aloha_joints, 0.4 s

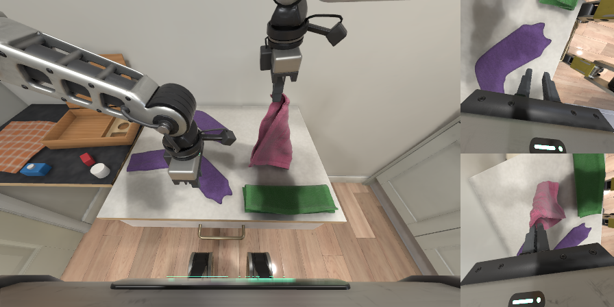R joints 116 26 -107 92 104 -89 156, 476 -119 352, 11 -13 -99, -99 6 -12, 3. L joints 110 29 -117 128 -86 66 3, 308 87 220, 0 0 -100, -100 1 0, 22. Torso joints 377. Base. Head 0 52. Camera 115 0 571, 62 0 -79, 0 -100 0
[1.922, 0.511, -2.039, 2.232, -1.496, 1.158, 0.049, 0.20, 2.029, 0.456, -1.864, 1.607, 1.821, -1.546, 2.719, 0.02, 0.377, 0.000, 0.000, 0.000, 0.001, 0.907]

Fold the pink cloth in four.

[1.920, 0.510, -2.040, 2.232, -1.498, 1.157, 0.049, 0.20, 1.896, 0.505, -1.974, 1.525, 1.616, -1.409, 2.617, 0.01, 0.378, 0.000, 0.000, 0.000, -0.001, 0.906]
